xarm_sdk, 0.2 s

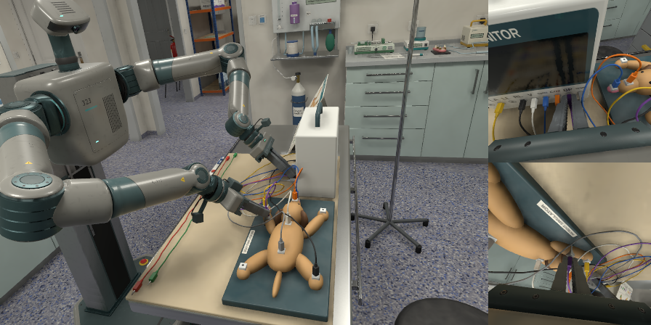R 682 -113 84, 52 51 -68, -71 70 -1, 11. L 727 144 73, 69 1 -72, 1 -100 0, 11. Base. Camera 899 -872 641, -29 85 -44, 96 27 -10
right.set_servo_cartesian([681.7, -113.5, 83.9, -179.0, 46.8, -134.1])
right.set_gripper_position(71)
left.set_servo_cartesian([726.9, 143.8, 73.1, -179.8, -44.0, 0.6])
left.set_gripper_position(72)
base.move(0.0, 0.0, 0.0)

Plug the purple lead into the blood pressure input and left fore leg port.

right.set_servo_cartesian([681.5, -113.1, 69.2, -179.7, 45.7, -134.4])
right.set_gripper_position(0)
left.set_servo_cartesian([737.5, 143.1, 74.0, -180.0, -45.0, 0.5])
left.set_gripper_position(0)
base.move(0.1, 0.0, 0.0)
